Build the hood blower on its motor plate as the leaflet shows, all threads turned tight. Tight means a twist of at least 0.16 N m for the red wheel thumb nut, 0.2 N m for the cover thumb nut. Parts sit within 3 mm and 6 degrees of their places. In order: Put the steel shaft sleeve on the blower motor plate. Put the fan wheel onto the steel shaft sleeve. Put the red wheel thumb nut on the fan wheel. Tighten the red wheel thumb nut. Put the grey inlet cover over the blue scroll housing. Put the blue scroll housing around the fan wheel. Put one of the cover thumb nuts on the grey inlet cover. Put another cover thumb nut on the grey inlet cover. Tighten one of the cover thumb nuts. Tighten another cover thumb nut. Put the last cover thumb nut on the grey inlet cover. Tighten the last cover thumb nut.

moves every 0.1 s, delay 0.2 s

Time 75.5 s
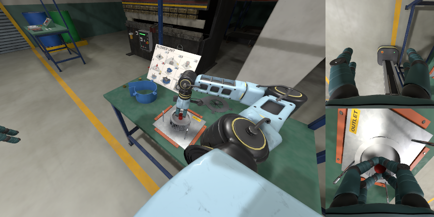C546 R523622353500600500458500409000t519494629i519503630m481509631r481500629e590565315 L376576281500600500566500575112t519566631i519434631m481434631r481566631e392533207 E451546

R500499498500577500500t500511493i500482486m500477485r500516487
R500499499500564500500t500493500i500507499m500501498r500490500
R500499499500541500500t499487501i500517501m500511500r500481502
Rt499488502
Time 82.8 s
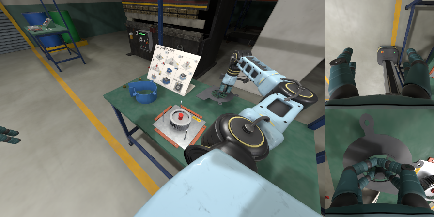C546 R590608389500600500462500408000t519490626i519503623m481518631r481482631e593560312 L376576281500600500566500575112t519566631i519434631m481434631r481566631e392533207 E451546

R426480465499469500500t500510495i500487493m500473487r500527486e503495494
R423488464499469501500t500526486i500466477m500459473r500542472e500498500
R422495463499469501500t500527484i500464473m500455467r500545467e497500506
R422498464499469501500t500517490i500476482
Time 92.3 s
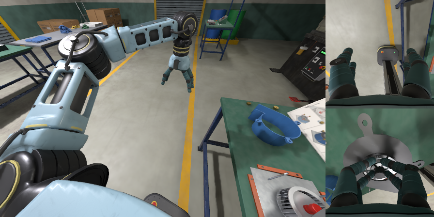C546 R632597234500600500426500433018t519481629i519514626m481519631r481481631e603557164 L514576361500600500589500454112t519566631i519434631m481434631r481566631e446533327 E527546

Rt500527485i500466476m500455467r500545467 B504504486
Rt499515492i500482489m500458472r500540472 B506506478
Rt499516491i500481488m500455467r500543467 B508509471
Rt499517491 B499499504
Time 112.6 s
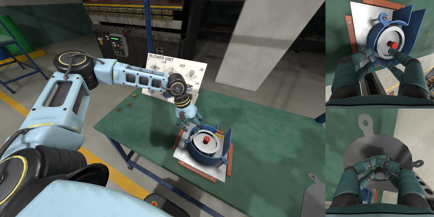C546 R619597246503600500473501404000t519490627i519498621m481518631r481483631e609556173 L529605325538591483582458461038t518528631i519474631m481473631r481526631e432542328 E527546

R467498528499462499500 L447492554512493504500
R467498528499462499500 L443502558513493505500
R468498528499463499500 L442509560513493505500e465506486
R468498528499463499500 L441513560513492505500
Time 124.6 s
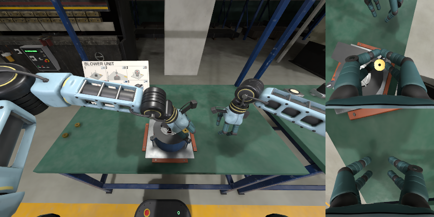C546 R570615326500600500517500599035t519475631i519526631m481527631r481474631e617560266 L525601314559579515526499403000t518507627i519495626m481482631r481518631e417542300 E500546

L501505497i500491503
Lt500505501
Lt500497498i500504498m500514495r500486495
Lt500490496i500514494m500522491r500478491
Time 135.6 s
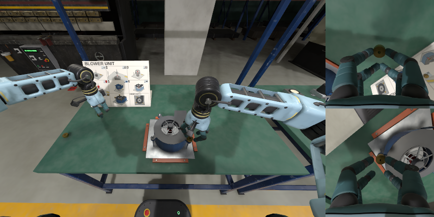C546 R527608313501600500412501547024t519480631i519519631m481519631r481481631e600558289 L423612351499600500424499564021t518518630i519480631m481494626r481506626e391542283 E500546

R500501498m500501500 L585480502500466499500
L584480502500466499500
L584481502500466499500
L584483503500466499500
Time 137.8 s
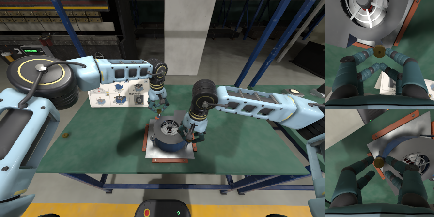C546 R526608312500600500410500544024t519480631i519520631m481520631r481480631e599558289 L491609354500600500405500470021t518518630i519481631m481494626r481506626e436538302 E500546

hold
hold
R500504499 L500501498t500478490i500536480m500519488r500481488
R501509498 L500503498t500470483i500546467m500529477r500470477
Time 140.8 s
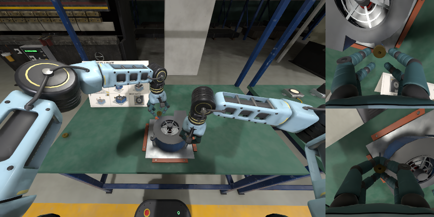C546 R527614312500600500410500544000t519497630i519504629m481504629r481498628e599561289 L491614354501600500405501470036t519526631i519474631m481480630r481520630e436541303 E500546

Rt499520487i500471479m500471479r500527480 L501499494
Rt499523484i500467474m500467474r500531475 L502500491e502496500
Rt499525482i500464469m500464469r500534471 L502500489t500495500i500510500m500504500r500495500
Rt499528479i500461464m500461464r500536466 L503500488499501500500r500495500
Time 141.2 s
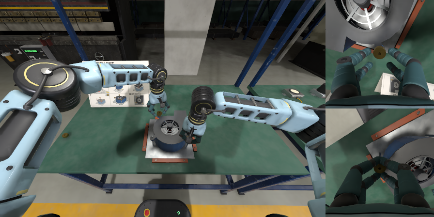C546 R527614312500600500410500544000t520497629i519504629m481505630r481498628e599561289 L491614353500600500405501470035t519525631i519474631m481475631r481525631e436540303 E500546

L502500490t500495500i500505500m500505500r500495500
Rt499526481i500463468m500463468r500534470 Lt500495500i500505500m500504500r500495500
Rt499521486i500469476m500469476r500528478 L500499497500500500500t500495500i500505500m500504500r500495500
Rt499524484i500465472m500465472r500531475 Lt500495500m500504500r500495500
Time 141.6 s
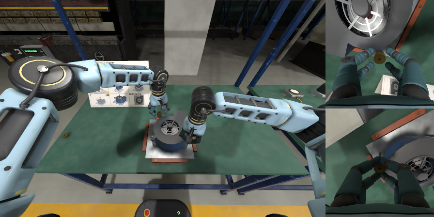C546 R527614312500600500410500544000t520498629i519504630m481505630r481499628e599561289 L492614350500600499404500471023t519520631i519482631m481479631r481520631e435539302 E500546

Rt499526481i500462467m500462466r500534470 Lt500495500i500505500m500504500r500495500
Rt499528479i500460464m500460463r500536467 Lt500495500i500505500m500504500r500495500
Lt500495500i500505500m500504500r500495500
Lt500495500i500505500m500502500r500495500
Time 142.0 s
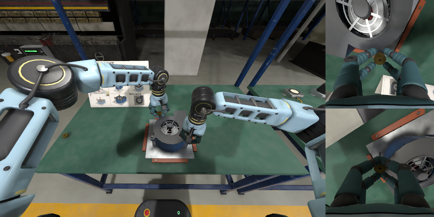C546 R527614312500600500410500544000t520498629i519505630m481506631r481498628e599561289 L493614350500600500404500471010t519513631i519487631m481484631r481514631e435539302 E500546

Ri500460463 Lt500495500i500505500m500499500r500495500
Lt500495500i500505500r500495500
Lt500495500i500504500m500498500r500495500
Lt500499500i500501500m500501500r500498500
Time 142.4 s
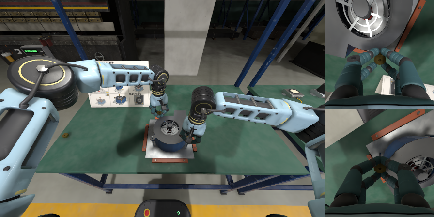C546 R527614312500600500410500544000t520498629i519506631m481507631r481498628e599561289 L493614350500600500404500471000t519508631i519493631m481485631r481509631e435539302 E500546

Lt500488493i500519489m500520492r500481490
Lt500477484i500535474m500536478r500466475
Lt500470477i500542460m500542466r500459462
Li500542461m500538468r500462464
R499499499501513500500 L499499498500513500500t499473481i500540465m500534473r500466470
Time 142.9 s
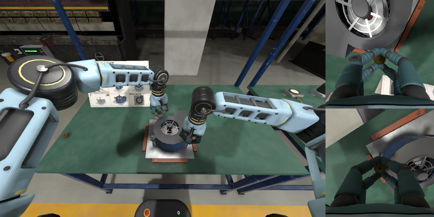C546 R527614312500600500410500544000t520498629i519506631m481507631r481498628e600561289 L492614350500600500404500471000t519505630i519495630m481494628r481501628e435539302 E500546

R499499499501537500500 L499499498500536500500t499478486i500534474m500527481r500472478
R499499499501559500500 L499499498500557500500t499480488i500533476m500525483r500474480
R499499499500572500500e498500501 L499499498501570500500t499478486i500535474m500527481r500472478
R499499499500578500500 L499499498501576500500t499475484i500538469m500530477r500469474
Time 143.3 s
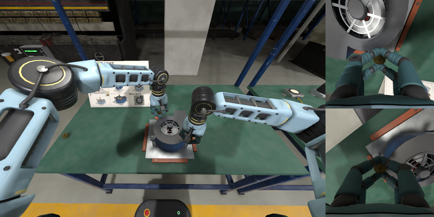C546 R527614312500600500417500556000t520498629i519506631m481507631r481498628e600561289 L492614350500600499401500484000t519504629i519495630m481495628r481501628e435539302 E500546

R499499500500580500500 L499499498500578500500t499473481i500541464m500533473r500466469
R499499499501580500500 L499499498500578500500t500472480i500542462m500535471r500465467
R499499499501579500500e498500501 L499499498500578500500
R499499499501579500500r500533469 L499499498500578499500
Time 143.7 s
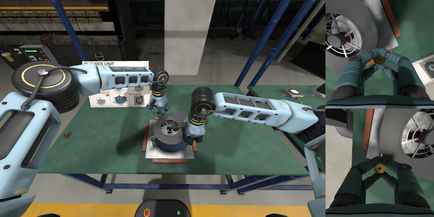C546 R527614312500600500485500599000t520498629i519506631m481507631r481498628e600562289 L492615350500600500420500560000t519504629i519495630m481495628r481501628e434542303 E500546

R499499499500580500500 L499499498500578499500
R499499499500580500500 L499499499501579499500r500464466
R499499499500580500500r500533470e499500501 L499499499501579500500t499472480
R499499499501580500500m500458461 L499499499501578500500
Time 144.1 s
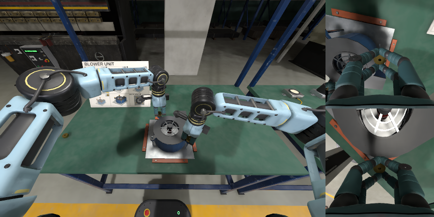C546 R527614312500600500575500566000t520498629i519506631m481507631r481501627e600562289 L493615349500600499506501600000t520504629i519495630m481495628r481502629e432546304 E500546

R499499499501580500500 L499499499500578500500e500505500
R499499499500580500500 L499499499500578500500
R499499500500580500500 L499499499500578499500i500542461r500463465
R499499500500580500500 L499499499500578499500
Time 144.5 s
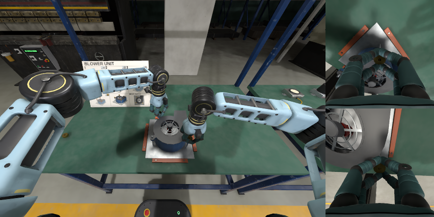C546 R527614312500600501600500494000t520498629i519506631m481508632r481501627e600562289 L493614350500600500573500568000t520503629i519495631m481496627r481502629e432547304 E500546

R499499500500580500500 L499500499501578499500
R499499499500579500500 L499500499501578500500r500462464
R499500499500579500500e499498501 L499500499501579500500t499476483
R499500499500579499500 L499500499500579500500
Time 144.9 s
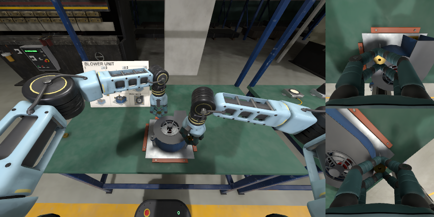C546 R527614312500600500558501419000t520498629i519506631m481508632r481501626e599563289 L493614350500600499599500487000t520500627i519495631m481496627r481503630e431549304 E500546

R500499499500580500500 L499499499500578500500i500543459m500531473
R500499500500580500500 L499499499500578500500r500461463
R500499500500580500500 L499500499500578499500e500501500
R499500499500580500500t499524482i500462467m500460465r500530474 L499500499500578499500t499479486i500541464m500528478r500463468
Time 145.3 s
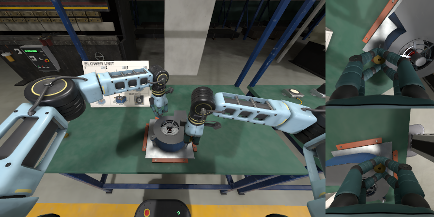C546 R527614312500600500463500407000t520498629i519506631m481508632r481501626e600562289 L493614350500600500544500410000t520500627i519493632m481498626r481504630e431551304 E500546

R499500499500580500500t499511492i500477484m500475483r500515490 L499500499500578500500t499492495i500525482m500514492r500478484
R499499499500567500500t499494500i500500497m500498496r500493502 L500500499500565500500t499508502i500502496m500495503r500501497
R500499499500543500500t499488502i500509500m500507499r500484504 L500500498500542500500t499515504i500492499m500487505r500509500
Ri500509501 L499499498500521500500t499514504
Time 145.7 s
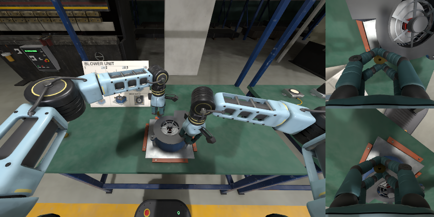C546 R527614312500600500405500470000t520496629i519506630m481509632r481501626e599563289 L492614350500600500460500408000t520500627i519493632m481498626r481506631e431551304 E500546

Rt499492502r500488504 L499499498t499511503i500491501m500487505r500509502
Rr500493503 Lt500504501m500491503r500505501
Rr500497501 Li500498500m500497501r500502500
R499500499r500499500
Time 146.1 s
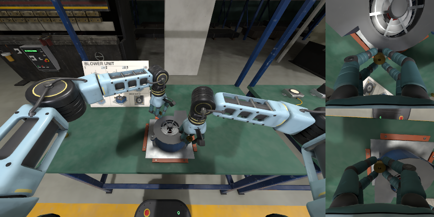C546 R527614312500600500400500496012t519486631i519514630m481514631r481487630e599564289 L493614349500600500438500422012t519514631i519486631m481487630r481513631e431552304 E500546

Lt500499500m500501499
hold
R499499499500487500500 L499499499500487500500
R499499499500463500500 L500499499500464500500
R500499499500441500500 L500499499500442500500
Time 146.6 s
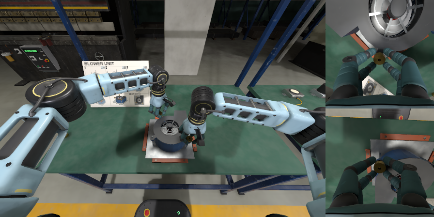C546 R527614312500600500400500496014t519485631i519515631m481515631r481485631e599564289 L493614349500600499438500422015t519515631i519484631m481485631r481515631e431552304 E500546

R500500499500428500500e501496500 L499499499500429500500
R500500499500423500500 L499499499500424500500
R499499499500421500500 L499499499500423500500
R499499499500421500500 L499499499500422500500
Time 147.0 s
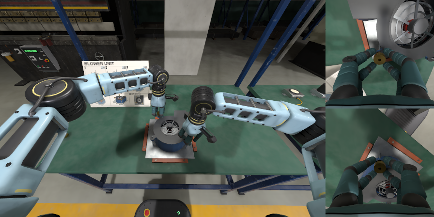C546 R527614312500600500429500430014t519485631i519515631m481515631r481485631e599563289 L492614350500600499505499400014t519515631i519484631m481485631r481515631e431551304 E500546

R499499499500420500500 L499500499500422500500
R500500499500420500500 L499500499500422500500e502495500
R500500499500420500500 L500500498500422500500
R500500499500420500500 L500499498500422500500
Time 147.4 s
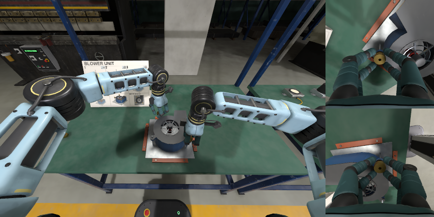C546 R527614312500600500498500400014t519485631i519515631m481515631r481485631e599562289 L492614350500600499573499431014t519515631i519484631m481485631r481515631e431550304 E500546

R499499499500420500500 L500499498500422500500
R499499499500420500500e499496501 L499499499500422501500
R499499499500421500500 L499499499500422500500
R500499499500421500500 L499500499500422500500
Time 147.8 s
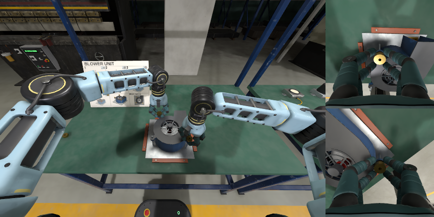C546 R527614312500600500584500445014t519485631i519515631m481515631r481485631e599562289 L493614350500600500597500522014t519515631i519484631m481485631r481515631e431548304 E500546

R500499499500421500500 L500500499500422500500e505492499
R500499499500420500500 L500499499499422500500
R499500499500420500500 L500499499499422500500
R499500499500420500500 L499499499499422500500
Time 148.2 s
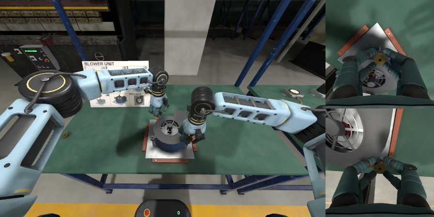C546 R527614312500600500595500530014t519485631i519515631m481515631r481485631e599562289 L493614350500600500545500589014t519515631i519484631m481485631r481515631e432546304 E500546

R499500499500420500500e500498500 L499499499500422500500
R499499499500420500500 L499499498500422500500
R500499499499420500500 L499499498500422501500
R500499499499420500500 L499499499500422500500
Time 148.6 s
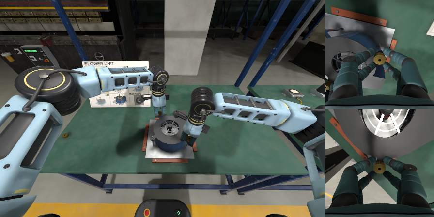C546 R527614312500600500546499589014t519485631i519515631m481515631r481485631e599562289 L493615350500600500471500596014t519515631i519484631m481485631r481515631e433545303 E500546

R500500499499421500500 L500500499499422500500
R499500499500421500500t500505500i500496500m500496500r500505500 L500500499499422500500t500495500i500505500m500504500r500496500
R499500499500420500500 L500499499499422500500
R499499499500433500500t500505500i500496500m500496500e499497501 L499499499500435500500t500495500i500505500r500496500
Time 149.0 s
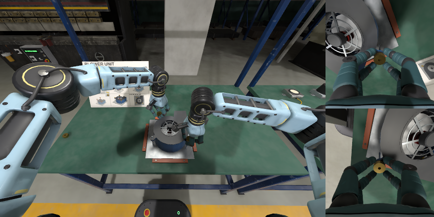C546 R527615312500600500460500592014t519485631i519515631m481515631r481485631e599562289 L493615350500600500408500539014t519515631i519484631m481485631r481515631e434542303 E500546

R500499499500457500500t500505500i500496500m500496500r500505500 L499499499500458500500t500495500i500505500m500504500r500495500e505494498
Rt500505500i500496500m500496500r500505500 Lt500495500i500505500m500504500
Rt500505500i500496500m500496500 L499499499t500495500i500505500m500504500r500495500
Rt500499500i500495500m500496500r500505500 Li500505500m500504500r500495500
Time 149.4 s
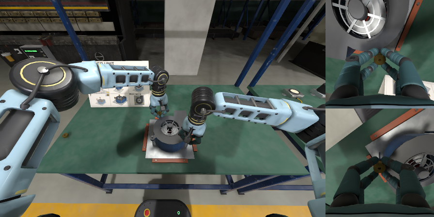C546 R527614312500600500411500546004t519491631i519511631m481511631r481490631e600561289 L493614350500600499403500475002t519508631i519490631m481489631r481510631e435540303 E500546

Ri500495500m500496500 Lm500504500
Rt500506497i500493497m500494497r500507497 Li500502499m500503500r500498500
Rt500515493i500482490m500482490r500518489 Lt500488494i500517491m500515493r500485492
Rt500520490i500476485m500476485r500525484 Lt500480489i500529482m500526484r500473483
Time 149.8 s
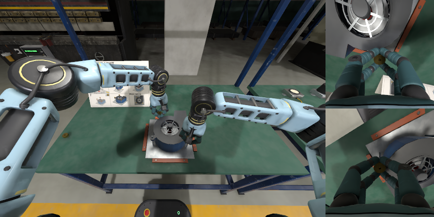C546 R527614312500600500410500543000t519492631i519507631m481507631r481494631e600560289 L493614350500600499404500471000t519506632i519493632m481492631r481507632e436539302 E500546

Rt500521488i500473481m500472481r500528480 L500500498t500475484i500536474m500533476r500466475
R500500499t500523486i500469477m500471479r500529478 Lt500479486i500533476m500529478r500469477
Rt499523485i500468474m500468475r500532474
Rt499526482i500465470m500465470r500535470 Lt499476484i500536471m500532475r500466473
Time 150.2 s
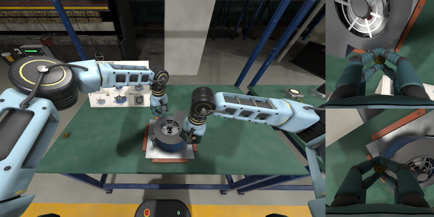C546 R527614312500600500410500543000t519497630i519504630m481504629r481498629e600560289 L493614350500600499404500471000t519502630i519495631m481497629r481503630e436539302 E500546

Rt499528479i500462465m500462465r500537465 Lt499475481i500539466m500534470r500463468
Lt499472479i500542461m500537466r500460463
R500499499
R500499499500504500500 L500499498500504500500
R500499499500525500500 L500499498500524500500t499474480i500543460
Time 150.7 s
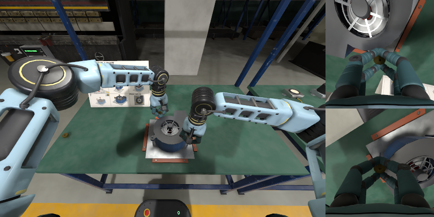C546 R527614312500600500410500543000t520497629i519504630m481504629r481498629e600560289 L493614350500600499404500471000t519500629i519495631m481498629r481504630e436539302 E500546

R500499499500548500500 L500499498500548500500
R500499499500566500500 L500499498500566500500t499473480r500460462
R500499499500575500500i500461464 L500500498501575500500i500544459
R500499499501578500500 L500500498501578500500i500544458r500459461
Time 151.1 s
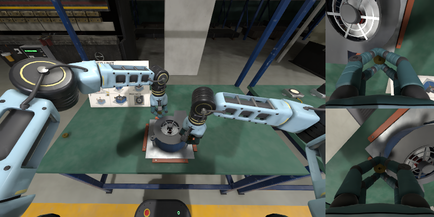C546 R527614312500600500428500569000t520497629i519505630m481504629r481498629e600561288 L493614350500600499400500502000t520500628i519493632m481498628r481505631e435540302 E500546

R500499499501580500500e498499501 L500500498500579499500
R500499499501580500500 L500499498500579500500t499474480
R500499499500580500500 L500500498500579500500
R500499499500580500500 L500500498501580500500r500457460
